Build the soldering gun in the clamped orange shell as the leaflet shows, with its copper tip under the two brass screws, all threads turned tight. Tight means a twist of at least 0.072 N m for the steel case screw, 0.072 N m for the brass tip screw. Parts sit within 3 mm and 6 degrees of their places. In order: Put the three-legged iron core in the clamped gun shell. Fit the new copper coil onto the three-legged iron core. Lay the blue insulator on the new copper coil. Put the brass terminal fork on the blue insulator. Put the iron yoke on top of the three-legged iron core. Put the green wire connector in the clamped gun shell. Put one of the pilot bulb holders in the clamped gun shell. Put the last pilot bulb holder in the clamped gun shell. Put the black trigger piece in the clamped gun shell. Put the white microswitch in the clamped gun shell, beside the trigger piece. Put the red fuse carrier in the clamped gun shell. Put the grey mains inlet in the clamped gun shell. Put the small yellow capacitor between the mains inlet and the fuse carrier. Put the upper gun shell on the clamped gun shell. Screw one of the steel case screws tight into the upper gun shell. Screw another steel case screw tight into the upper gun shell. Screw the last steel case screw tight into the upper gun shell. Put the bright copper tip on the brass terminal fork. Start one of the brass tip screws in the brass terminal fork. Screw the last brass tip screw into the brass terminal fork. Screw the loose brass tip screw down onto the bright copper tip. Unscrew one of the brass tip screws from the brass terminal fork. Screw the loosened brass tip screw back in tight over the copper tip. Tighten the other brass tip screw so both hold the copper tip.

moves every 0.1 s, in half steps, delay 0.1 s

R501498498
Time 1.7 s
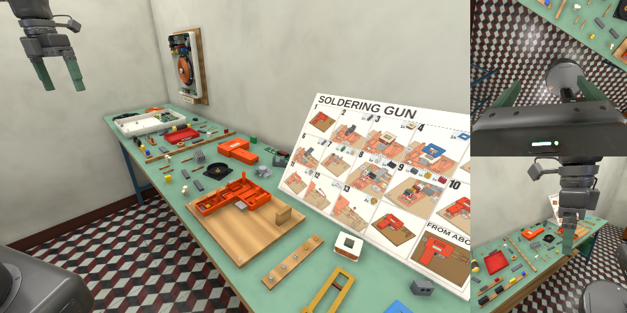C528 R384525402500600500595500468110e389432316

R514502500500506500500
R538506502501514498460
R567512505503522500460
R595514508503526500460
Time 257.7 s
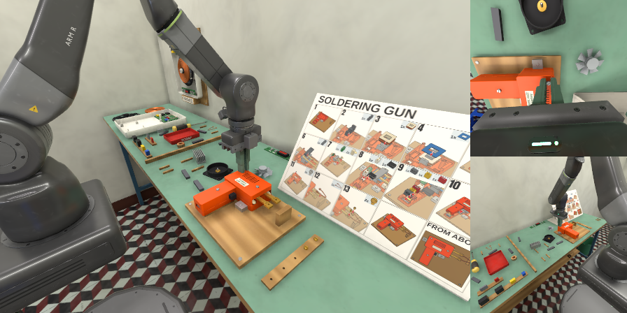C528 R503588388500600500587500550008e453452375

R497498498500612500500
R497498498500612500500
R497498498500610500500
R497498498500610500500
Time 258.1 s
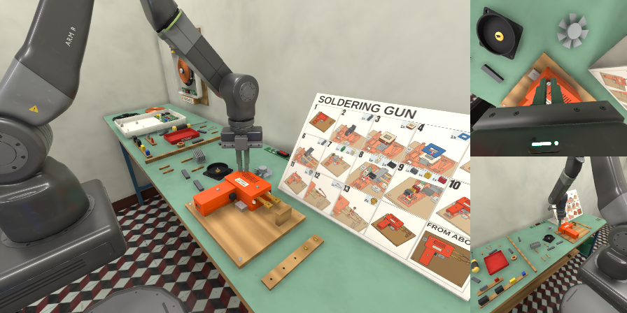C528 R503588388501600500596499471008e452452375

R497498498499612502500
R497498498499612502500
R497498498500610500500
R497498498500610500500
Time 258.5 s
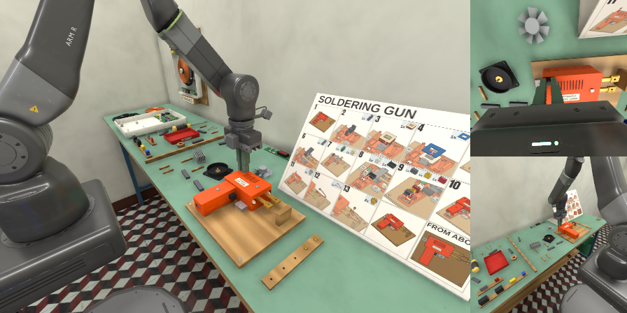C528 R503588388500600500545500410008e453452375

R497498498500612500500
R497498498500612500500
R497498498500610500500
R497498498500610500500
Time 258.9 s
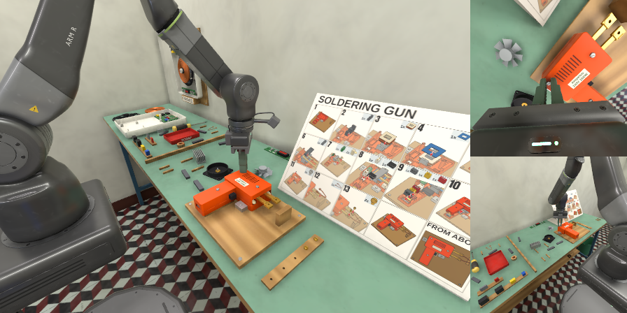C528 R503588388500600500465500406008e453452375

R497498498500612500500
R497498498500612500500
R497498498502610501500
R497498498502610501500
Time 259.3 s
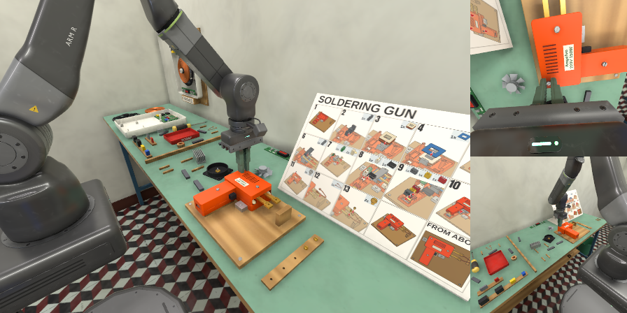C528 R503588388500600500408500461008e453452375

R497498498500612500500
R497498498499612502500
R498498499499610502500
R498498499500604500510
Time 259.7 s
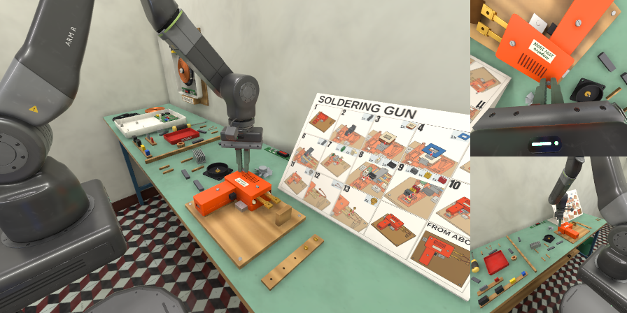C528 R503588388500600501408499540008e453452375

R498498499500566500506
R498498499500526500500
hold
hold
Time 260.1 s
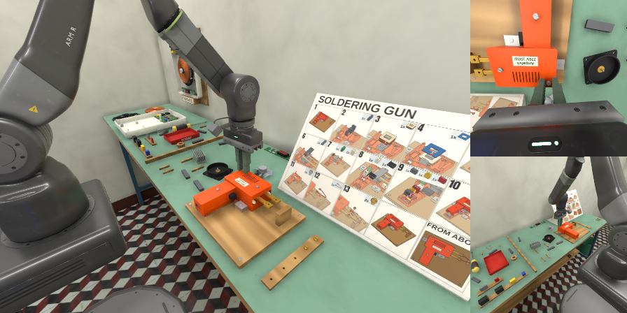C528 R503588387500600501432499573014e453452375

R497498500
hold
hold
hold
R498498499500456500500
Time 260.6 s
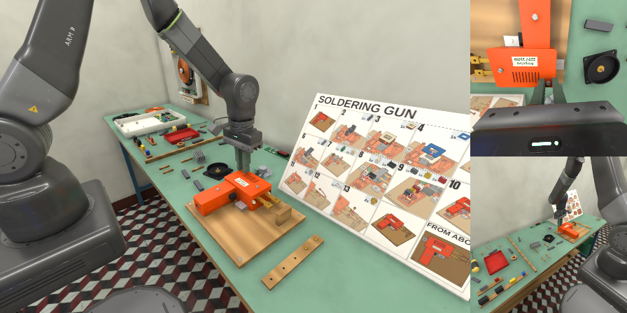C528 R503588388500600501431499573014e453452375

R498498499500414500500
R498500499500396500500
R498500499500394500500
R498498499500392500500
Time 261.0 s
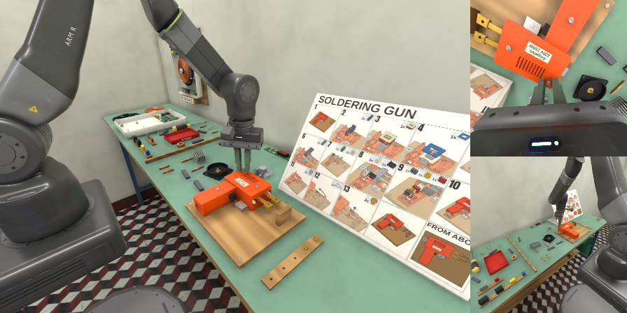C528 R503588387499600500401499512014e453452375

R498498499500394500500
R498498499500394500500
R497500500500394500500
R497500500500394500500
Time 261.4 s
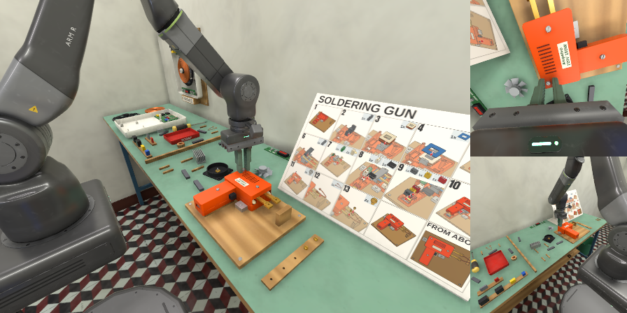C528 R503588387500600500421499438014e453452375

R498498499500394500500
R498498499500394500500
R498498499500394500500
R498498499500394500500
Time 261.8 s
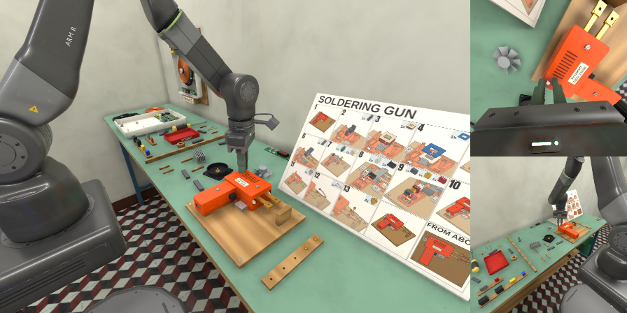C528 R503588387500600499487499401014e453452375

R500498500500392500500
R500500500500392500500
R498500499500394500500
R498498499500394500500
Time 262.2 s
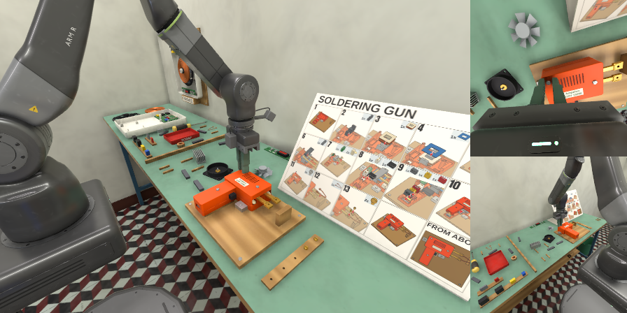C528 R503588387500600499561499421014e453452375

R498498499500394500500
R498498499500394500500
R498498499500394500500
R497498500500394500500
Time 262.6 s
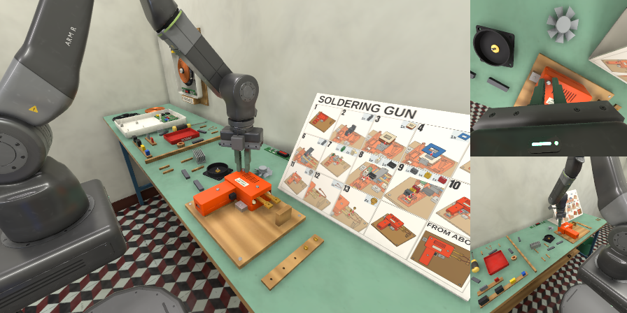C528 R503588387500600500599500487014e453452375

R499500502500394500500
R500500500500394500500
R498498499500394500500
R498498499500394500500
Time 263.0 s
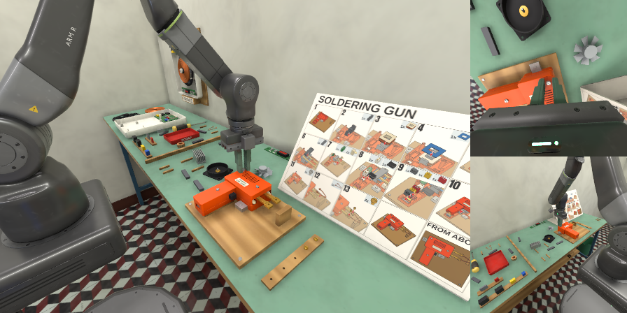C528 R503588388500600500580500560014e453452375

R498498499500394500500
R498500499500392500500
R497498500500392500500
R497498500500394500500
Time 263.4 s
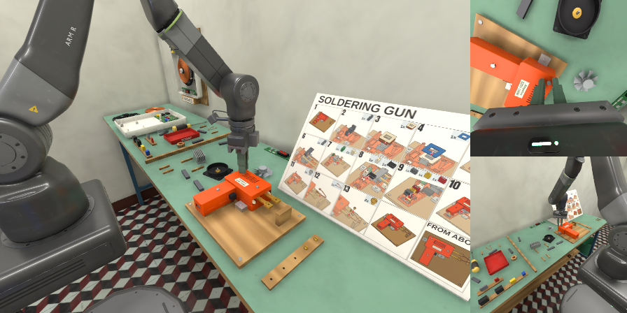C528 R503588388500600500513500599014e453452375

R498498499500402500486
R498498499502440501500
R498498499502482501500
R498498499500514500500
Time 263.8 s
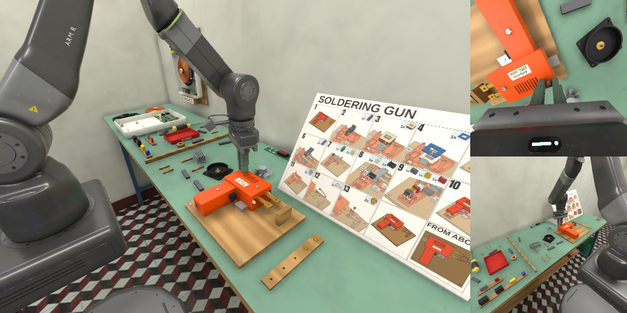C528 R503587388499600500468499595011e453452375

R498498499500536500500
R498498499500566500500
R498498499498594499500
R498498499498608499500
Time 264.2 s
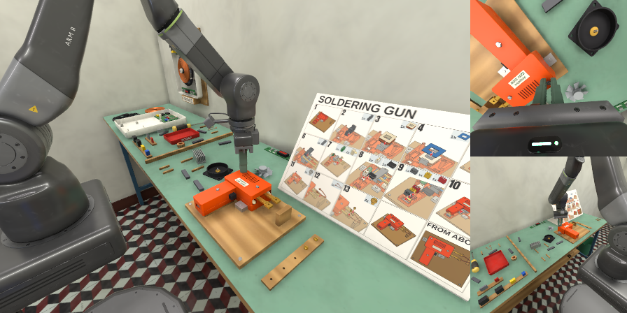C528 R503588388500600500513500599008e453452375

R498498499500612500500
R500498497500612500500
R500498497500610500500
R500498497500610500500
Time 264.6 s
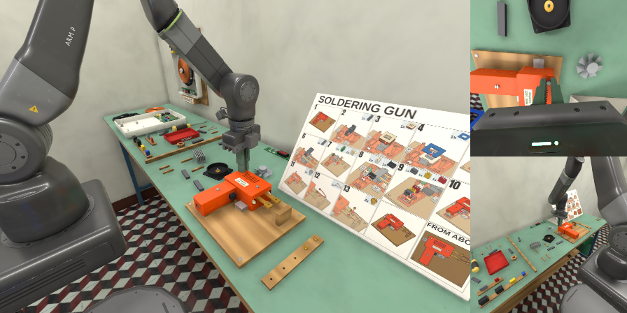C528 R503588388500600500581500558008e453452375

R500498497498612499500
R498498496498612499500
R498498496500610500500
R497498498500610500500
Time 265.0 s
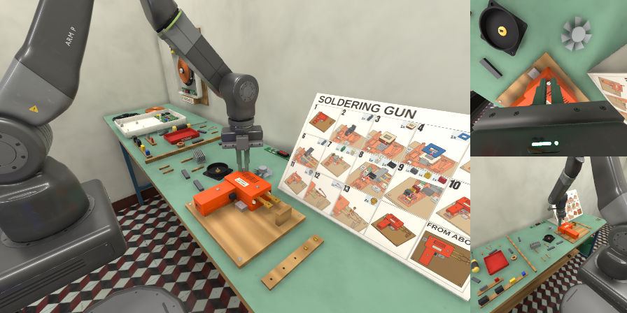C528 R503588388501600500598500481008e452452375

R497498498499612502500
R497498498499612502500
R497498498500610500500
R497498498500610500500
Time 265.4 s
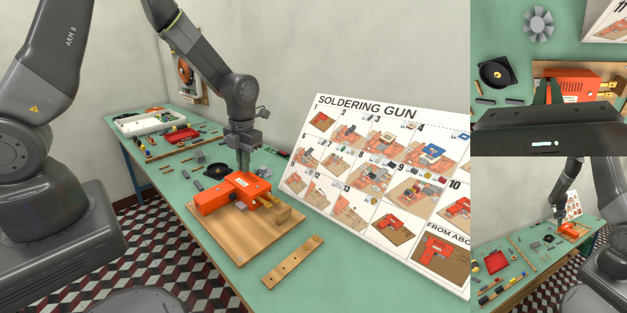C528 R503588388500600500553500415008e453452375

R497498498500612500500
R497498498500612500500
R497498498500610500500
R497498498500610500500
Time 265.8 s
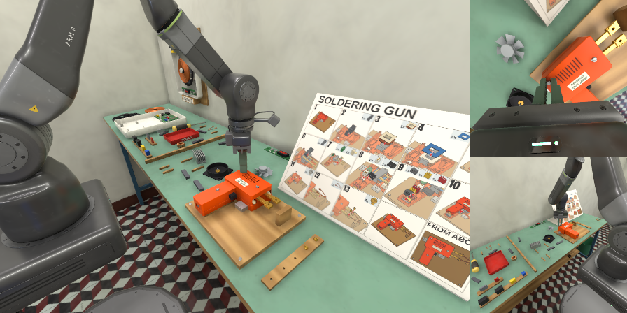C528 R503588388500600500475500403008e453452375

R497498498502612501500
R497498498502612501500
R497498498499610502500
R497498498499610502500
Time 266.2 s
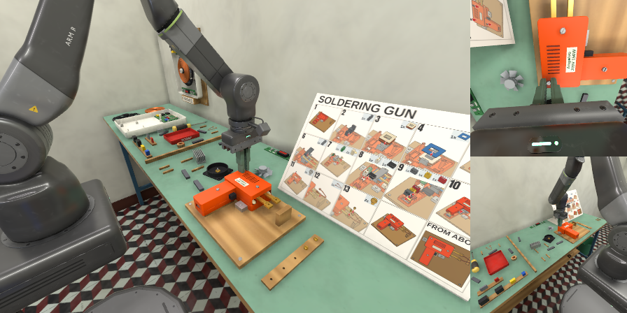C528 R503588387500600500412500452008e453452375

R497498498500610500500
R498498499500612500500
R498498499500612500500
R498498499500610500500
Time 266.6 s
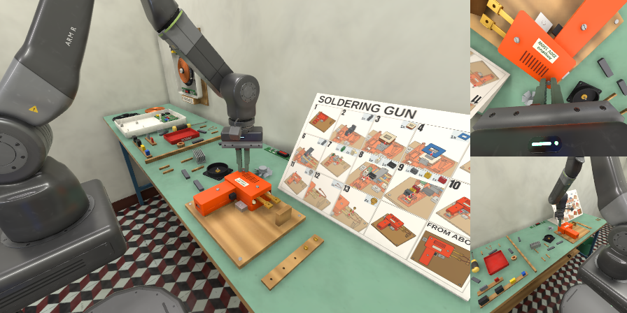C528 R503588387500600500405500531008e453452375

R498498499500604500510
R498498499500566500506
R498498499500526500500
hold
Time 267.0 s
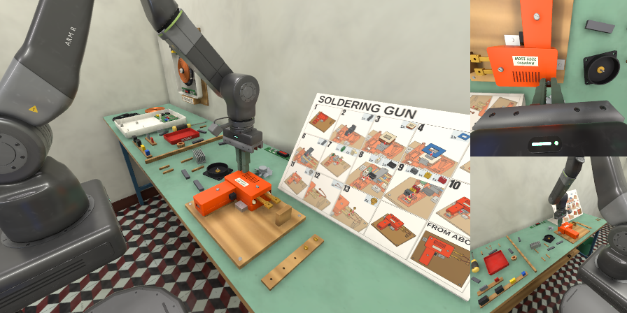C528 R503588387500600501432499573018e453452375

hold
hold
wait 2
R498500499500456500500
R498500499500412500500
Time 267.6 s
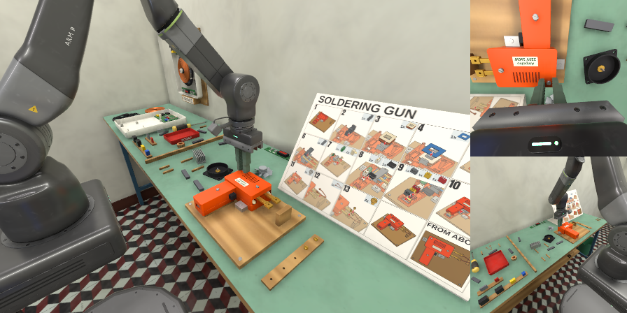C528 R503588387500600501429499571014e453452375

R498498499500394500500
R497498500500394500500
R497498500500394500500
R498498499500394500500
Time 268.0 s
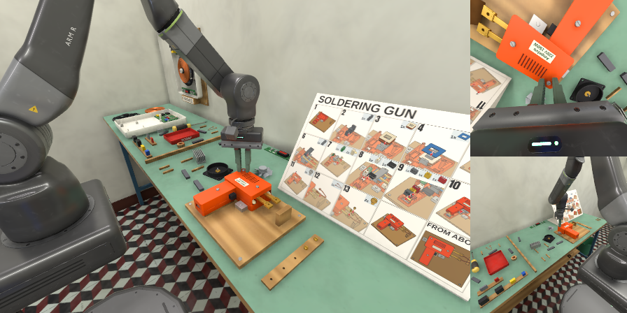C528 R503588388499600500400499502014e453452375

R498498499500394500500
R498500499500394500500
R498500499500394500500
R498498499500394500500
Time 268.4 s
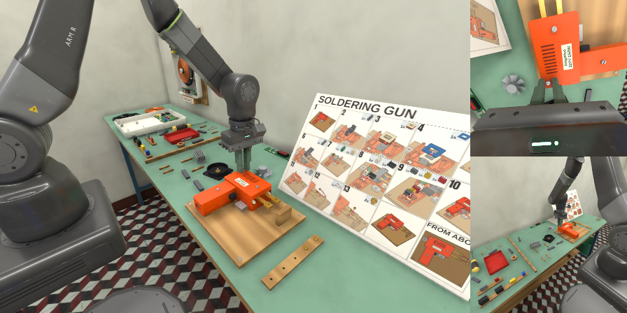C528 R503588387500600500428499431014e453452375

R498498499500394500500
R497498500500394500500
R497500500500394500500
R498498499500392500500
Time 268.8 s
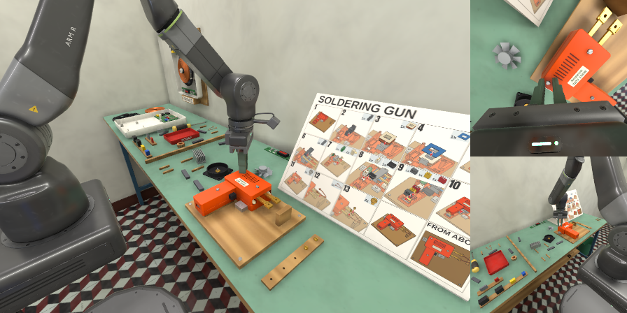C528 R503588387500600499497499400014e453452375

R498498499500392500500
R500498500500394500500
R500500500500394500500
R498500499500394500500
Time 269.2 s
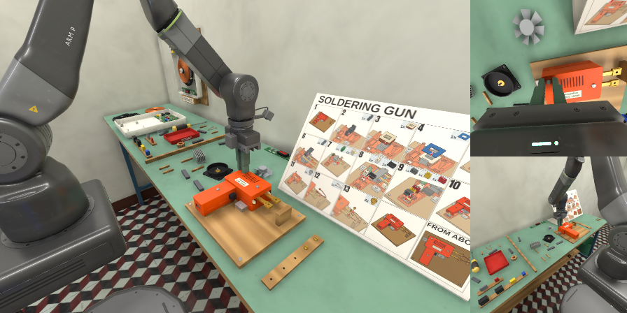C528 R503588387500600499569499427014e453452375

R498498499500394500500
R498498499500394500500
R498498499500394500500
R498498499500394500500
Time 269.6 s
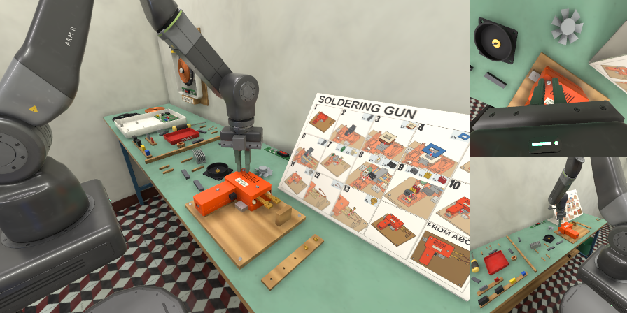C528 R503588387500600500600500497014e453452375

R500498500500392500500
R499500502500392500500
R497500500500394500500
R498498499500394500500
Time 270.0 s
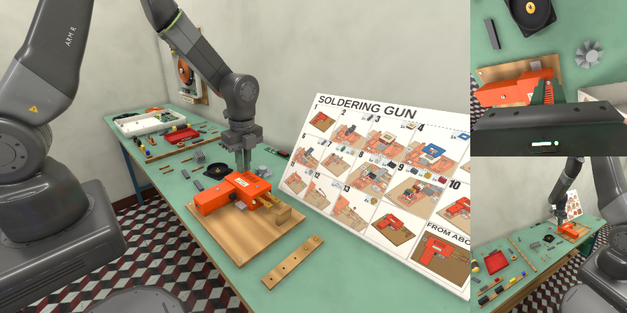C528 R503588388500600500573500568014e453452375

R498498499500394500500
R498498499500394500500
R498498499500394500500
R498498499500400500486
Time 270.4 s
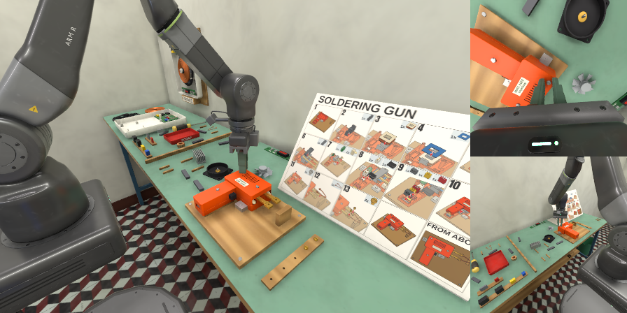C528 R503588387500600500504500600014e453452375

R498498499502438501500
R497498500502482501500
R498498499500516500500
R498498499500536500500
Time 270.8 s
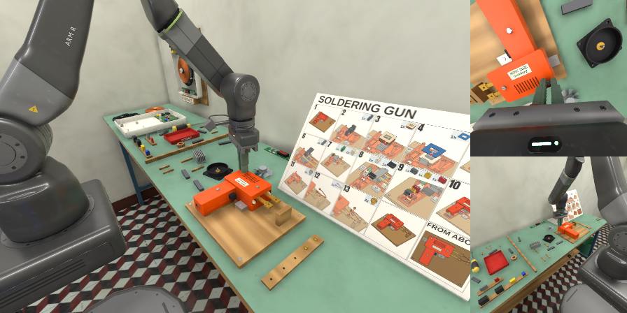C528 R503588388499600500469500595008e453452375

R498498499500566500500
R498498499498596499500
R498498499498608499500
R498498499500610500500
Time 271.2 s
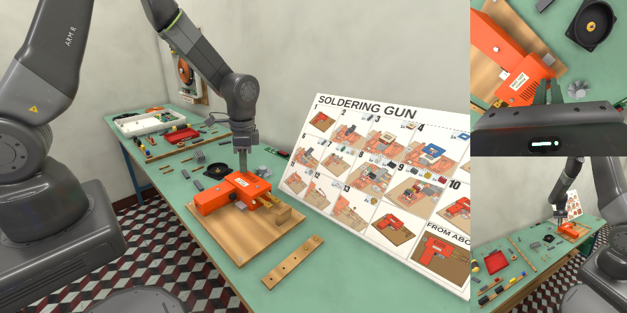C528 R503588388500600500523500597008e453452375

R498498499500612500500
R498498499500612500500
R498498499500610500500
R498498496500610500500
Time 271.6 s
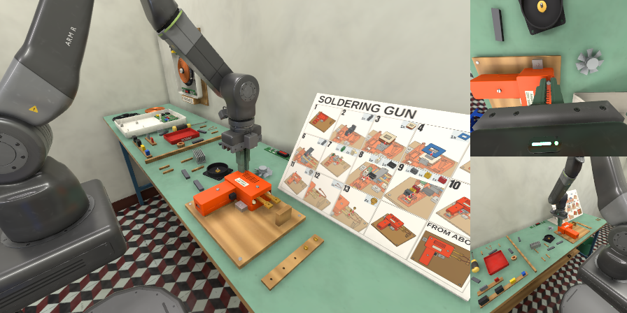C528 R503588388500600500587500550008e453452375

R498498496500612500500
R497498498498612499500
R497498498497610500500
R497498498500610500500
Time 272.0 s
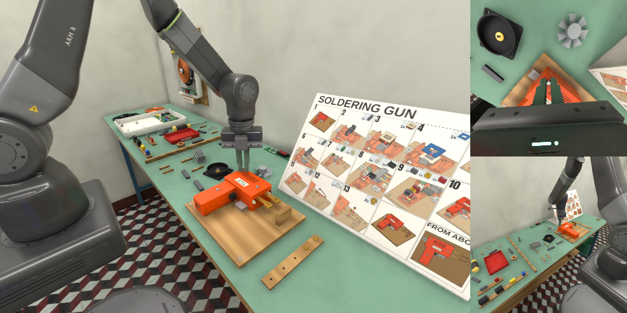C528 R503588388501600500596499471008e452452375

R497498498500612500500
R497498498500612500500
R497498498499610502500
R497498498502610501500
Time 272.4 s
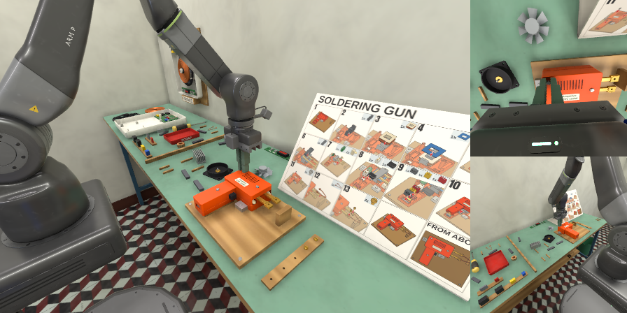C528 R503588388501600500544499410008e453452375

R497498498500612500500
R497498498500612500500
R497498498500610500500
R497498498500610500500
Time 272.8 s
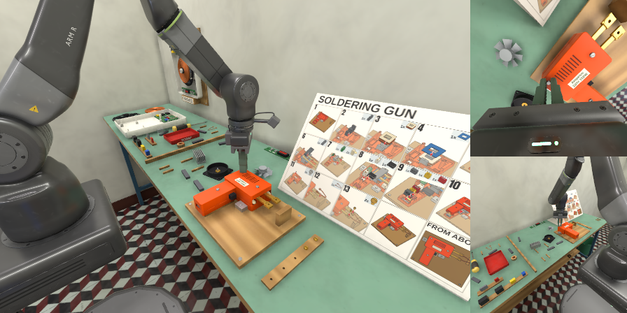C528 R503588388500600500465500406008e453452375

R497498498500612500500
R497498498500612500500
R497498498502610501500
R497498498502610501500
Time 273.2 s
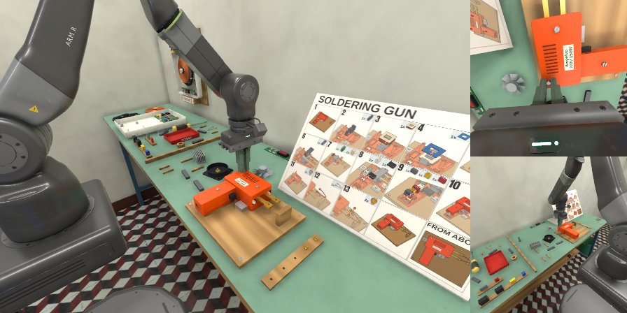C528 R503588388500600500408500461008e453452375

R497498498500612500500
R498498499499612502500
R498498499499610502500
R498498499500602500510
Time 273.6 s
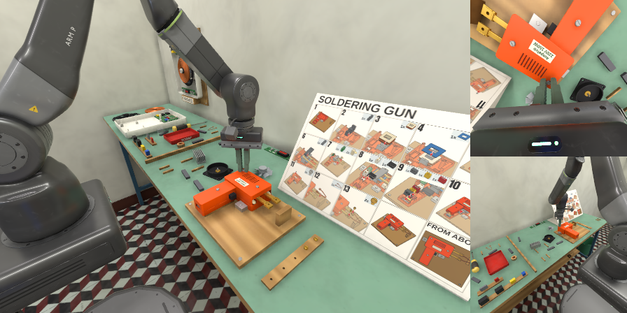C528 R503588388499600500409499540008e453452375

R498498499500566500506
R498498499500526500500
hold
hold
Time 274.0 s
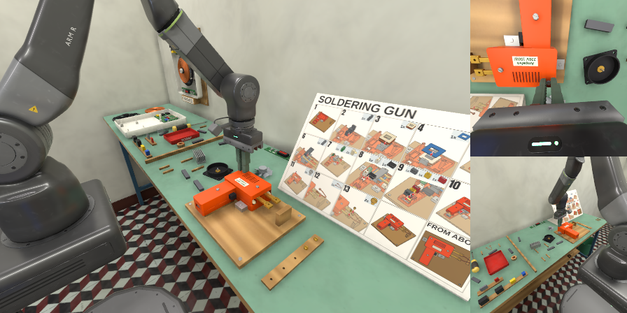C528 R503588387500600501431499573014e453452375

hold
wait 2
R498500499500456500500
R498500499500410500500
R498498499500390500500
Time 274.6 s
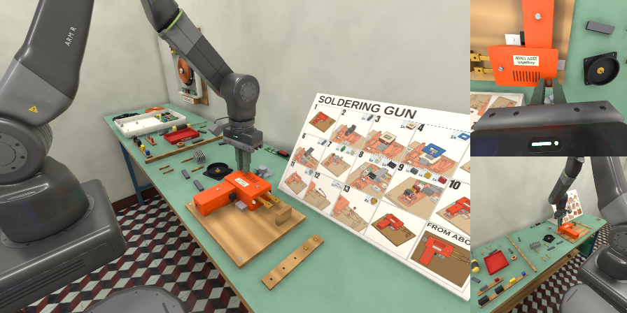C528 R503588387499600500417499556014e453452375

R497498500500388500500
R497498500500388500500
R498498499500388500500
R498498499500388500500
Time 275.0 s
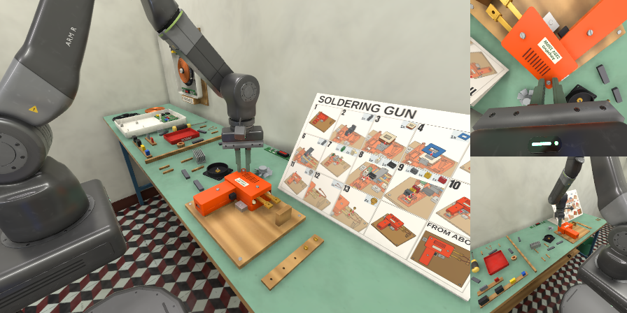C528 R503588388499600500402499478014e453452375

R498500499500388500500
R498500499500390500500
R498498499500390500500
R498498499500388500500
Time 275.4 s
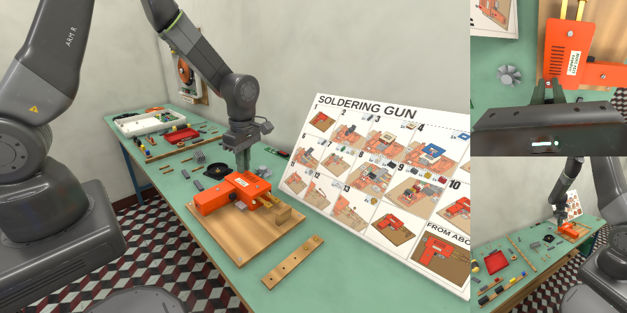C528 R503588387500600499449499414014e453452375

R498498499500388500500
R498498499500388500500
R498498499500388500500
R498500499500388500500
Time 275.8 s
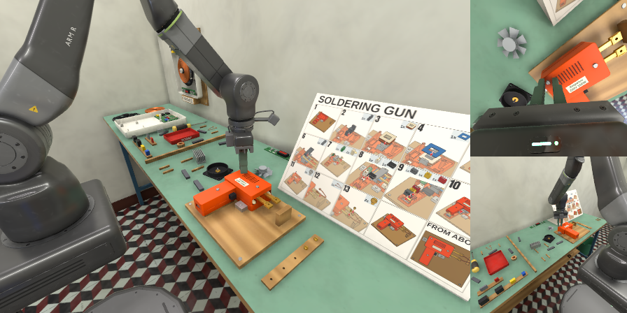C528 R503588387500600499529499404014e453452375

R499500502500388500500
R499498502500388500500
R498496499500396500486
R498498499500436500500
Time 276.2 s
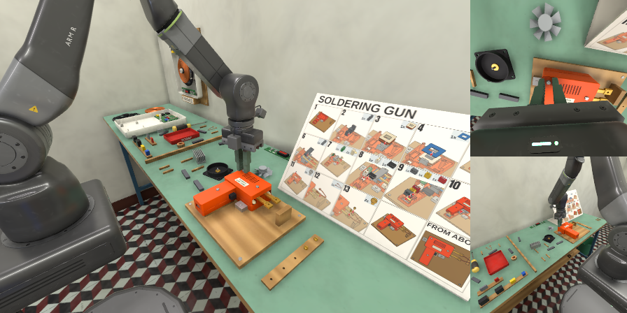C528 R503588388500600500590500456014e452452375

R498498499500482500500
R498500499500514500500
R498500499500536500500
R498500499500566500500
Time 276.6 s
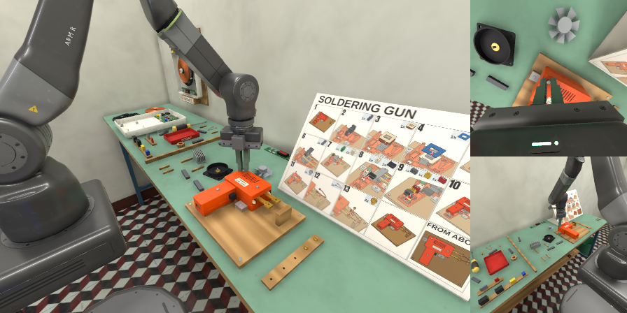C528 R503587387500600500594500465008e452452375

R498500499500592500500
R498500499500604500500
R498500499500606500500
R500500500500606500500
